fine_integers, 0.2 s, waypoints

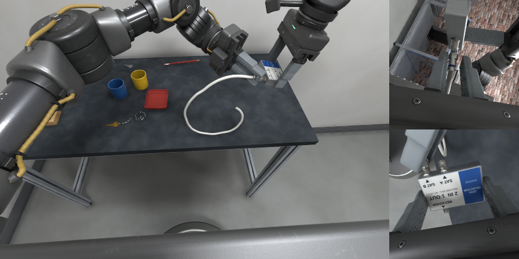R 490 -228 1044, 0 21 -98, 100 -1 0, 74. L 466 -173 1052, -70 -67 -25, -17 -19 97, 18. Camera 122 -5 1343, 57 -3 -82, -6 -100 0
49006,-22841,104442,-21167,-21011,-2279,7413,46585,-17298,105174,17239,-7131,-5820,1842

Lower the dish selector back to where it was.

49014,-22772,104490,-21155,-21002,-2281,6457,46501,-17251,105040,15713,-3757,-8326,1842
